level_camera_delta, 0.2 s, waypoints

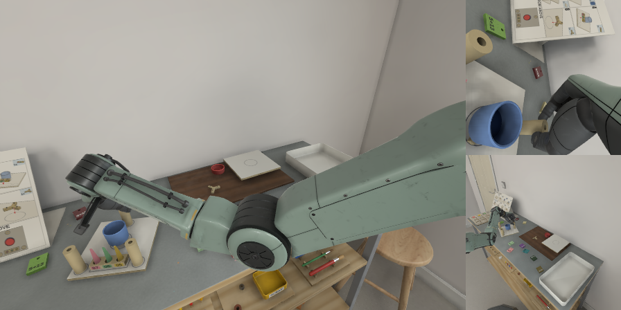R -364 420 491, 19 86 47, -92 -2 40, 10, tips 19 35 148, 21 73 150, 8 54 76, -13 51 67. Base. Camera 500, -2 46 89, 100 5 0

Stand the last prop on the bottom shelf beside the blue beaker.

R500500500500500500499t500499500i500501500m500500500r500500500
